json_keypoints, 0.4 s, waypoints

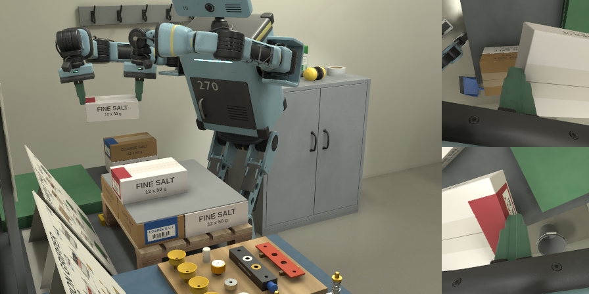R 598 -267 1072, -6 10 -99, 65 -75 -12, 0. L 465 -128 1072, 7 -8 -99, 66 -74 11, 0. Base. Camera 1830 974 1453, -83 -47 -31, -49 87 -1
{"right": {"points": [605.3, -278.6, 1191.4, 591.6, -259.1, 1073.4, 604.6, -274.1, 1071.1]}, "left": {"points": [456.0, -118.9, 1191.1, 471.4, -135.9, 1072.9, 458.2, -121.0, 1070.7]}, "base": [0.0, 0.0, 0.000]}

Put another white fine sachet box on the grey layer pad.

{"right": {"points": [603.6, -272.5, 1193.1, 587.6, -250.7, 1075.8, 600.8, -265.5, 1072.9]}, "left": {"points": [458.6, -119.0, 1193.7, 476.4, -139.2, 1076.3, 463.0, -124.3, 1073.5]}, "base": [96.0, 60.4, 0.101]}
